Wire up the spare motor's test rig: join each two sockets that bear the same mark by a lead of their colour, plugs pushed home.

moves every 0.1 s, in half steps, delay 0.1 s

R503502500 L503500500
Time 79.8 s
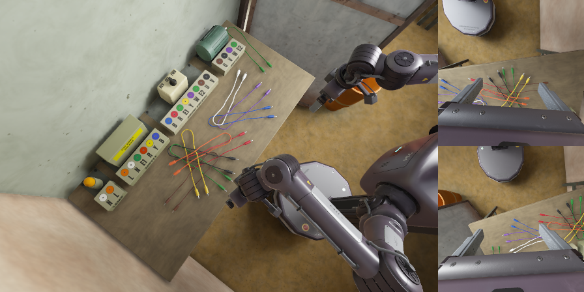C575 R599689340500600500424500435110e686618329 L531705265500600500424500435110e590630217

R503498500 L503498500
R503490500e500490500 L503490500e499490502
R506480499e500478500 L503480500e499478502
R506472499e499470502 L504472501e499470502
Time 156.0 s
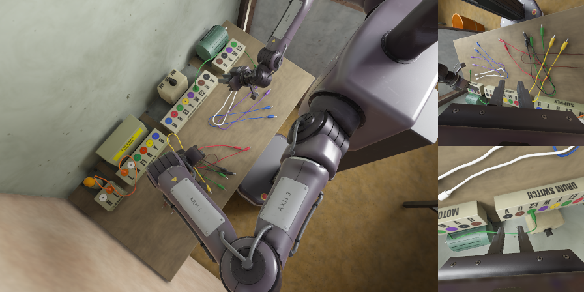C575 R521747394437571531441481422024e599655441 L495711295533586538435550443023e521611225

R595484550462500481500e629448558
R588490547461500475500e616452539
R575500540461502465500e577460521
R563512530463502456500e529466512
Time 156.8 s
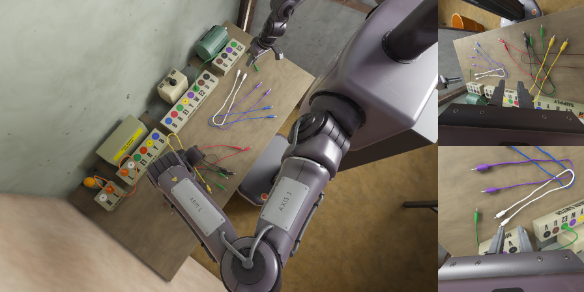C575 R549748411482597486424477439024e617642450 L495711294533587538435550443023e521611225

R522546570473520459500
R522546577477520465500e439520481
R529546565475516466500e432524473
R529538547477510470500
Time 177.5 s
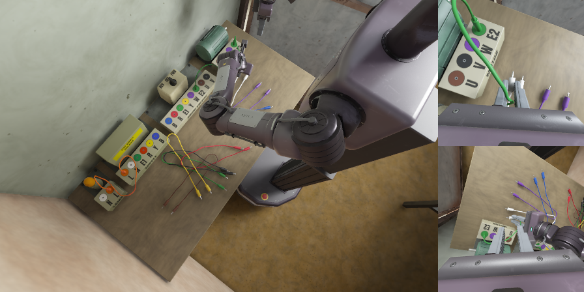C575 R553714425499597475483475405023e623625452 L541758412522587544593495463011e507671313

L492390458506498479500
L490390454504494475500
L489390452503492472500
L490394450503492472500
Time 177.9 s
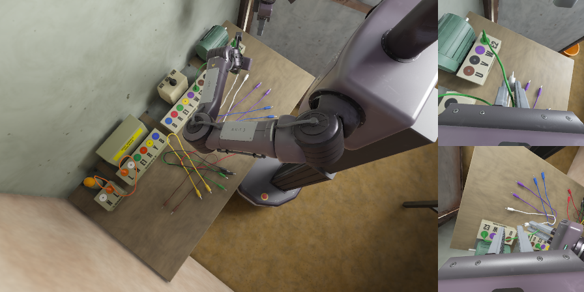C575 R553714425499597475483475405023e623625452 L538733402535581548592480467011e498665297

L489396449503490470500
L487394447501490468500
L487394445500490467500
L488396443500490467500
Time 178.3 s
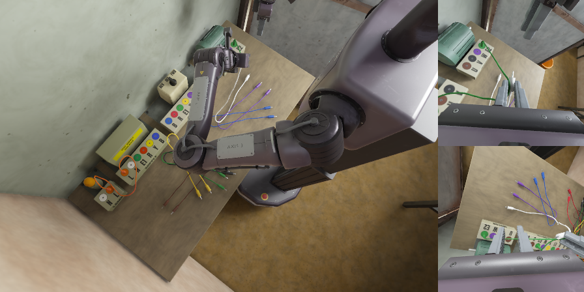C575 R553714425499597475483475405023e623625452 L535710392547570553588460474012e494659281

L490392434501492466500
L494378420502498464500
L507492478503500500500 B500500500
hold
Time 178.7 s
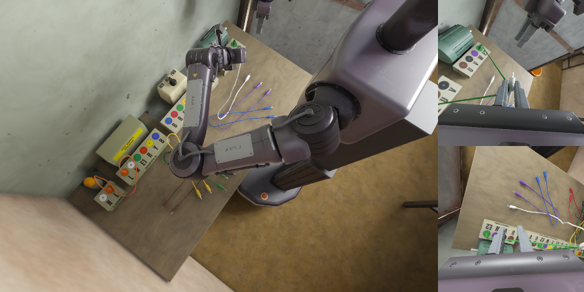C575 R553715427499597474483475405023e624625453 L532705392549566557586454481012e494658275

hold
L501484478500504497500
L501482478
L501482476
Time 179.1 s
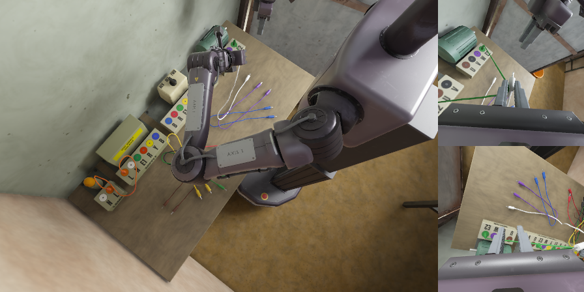C575 R553714426499597475483475405023e624625453 L532705391548566557587454481012e494658275

hold
L504484478
L503486480
L502486481
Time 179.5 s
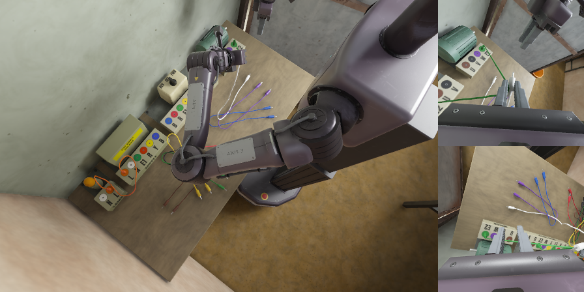C575 R553714426499597475483475405023e624625453 L533705392548566557587454481012e494658276

L502486481
L502488481
L502488481
L501488483
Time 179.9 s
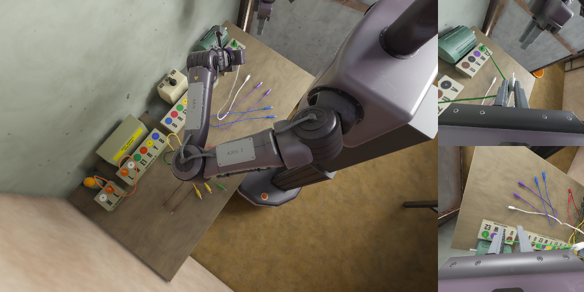C575 R553714426499597475483475405023e624625453 L533706392548566557587454481012e494659276

L499490484
L503498482500504500500
L506514482501506506500
L511538483502508511500
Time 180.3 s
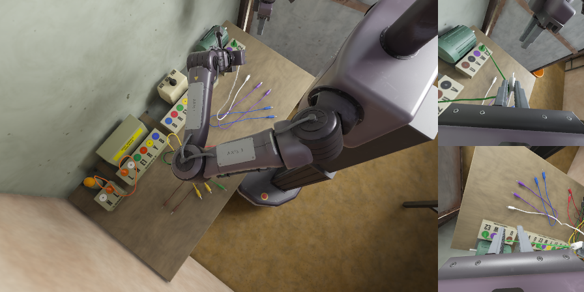C575 R553714426499597475483475405023e624625453 L533708392548567557587456479012e494659277

L515568484501510518500
L517596488502510524500
L521616496501512528500
L523626500500512530500
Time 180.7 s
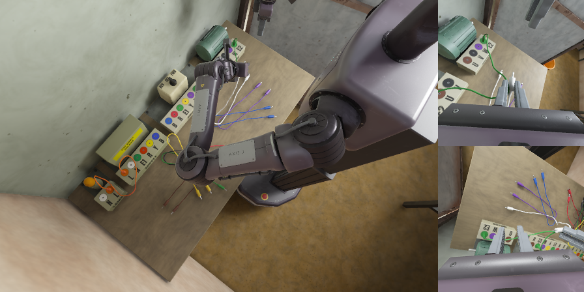C575 R553714425499597475483475405023e624625452 L537727389540574554591471471012e497665279

L524626498500512530500
L526622495501514528500
L525622494499512527500
L522616494497510523500
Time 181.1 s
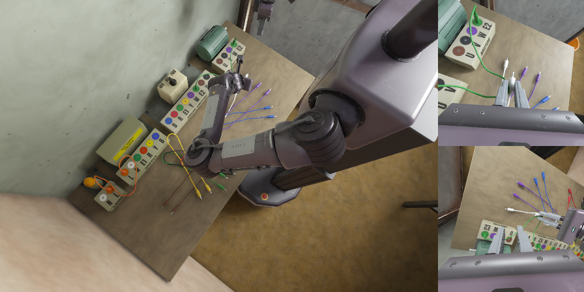C575 R553714425499597475483475405023e624625453 L542755389529582550592491462012e503674286

L516602495499508517500
L511580496502506511500
L508556496501502506500
L504530498499500502511
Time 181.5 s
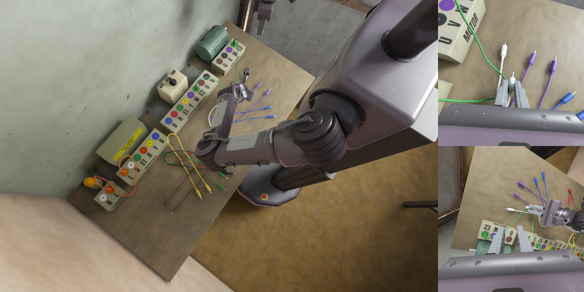C575 R553714425499597475483475405023e624625453 L545773389523584548591499458012e508680291

L500512497
hold
L501500498
hold
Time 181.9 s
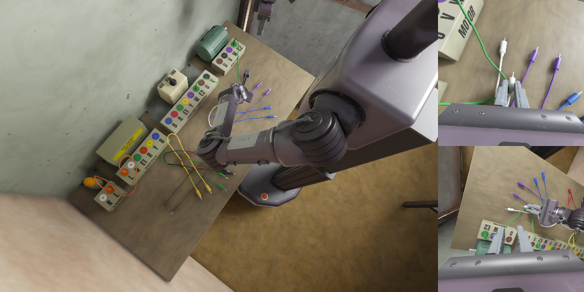C575 R553714425499597475483475405023e624625453 L545775389523585548591499458022e508680292

hold
L501494498
L500484497
L496470492502500501503
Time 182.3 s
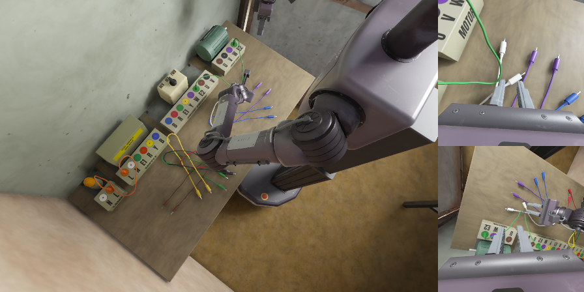C575 R553714425499597475483475405023e624625453 L545773389523585548591499458023e508679291

L493460482
L489456474500500500504
L485458466
L485468466
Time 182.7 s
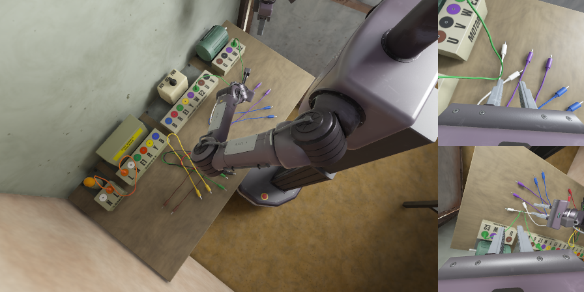C575 R553714425499597475483475405023e624625453 L543763383523585548591499458030e504675284

L488480473
L493490482
L499496492
hold
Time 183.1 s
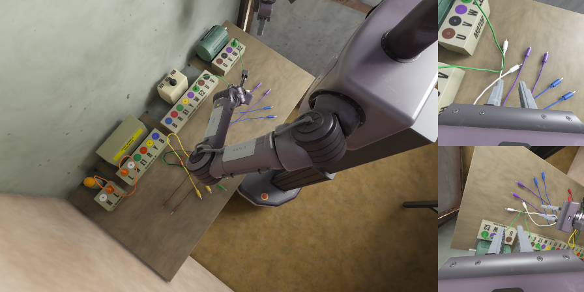C575 R553714425499597475483475405023e624625453 L541760379523585548591499458030e502672280

hold
hold
L500500497496492495500
L500496497493484490500
L500492497491478483500
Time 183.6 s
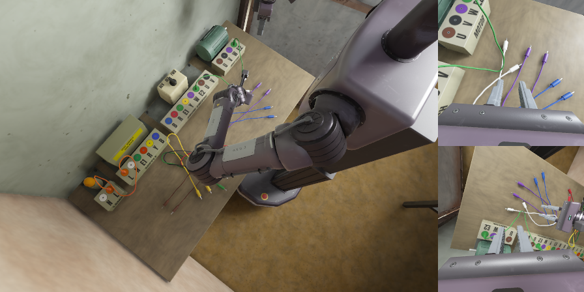C575 R553714425499597475483475405023e624625453 L541760379523585547592496462030e502672280

L497486498488470476500
L493484492483464469500
L491480488478462466500
L490480487477460465500
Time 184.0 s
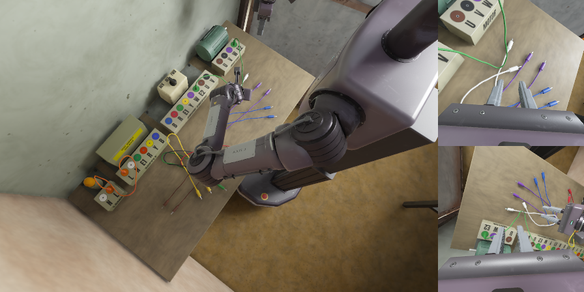C575 R553714425499597475483475405023e624625453 L539756378530585544596474486030e502672279

L490480487475460463500
L490482487474462462500
L491482488472462464500
L493482487471462465500
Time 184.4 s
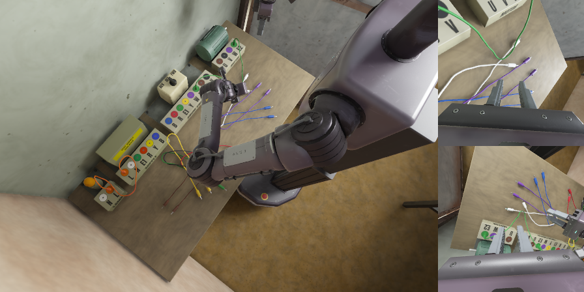C575 R553714425499597475483475405023e624625453 L537752376541583538583449522030e502672279

L493484487470462467500
L494486488469462469500
L496488489467462470500
L494492491465462470500
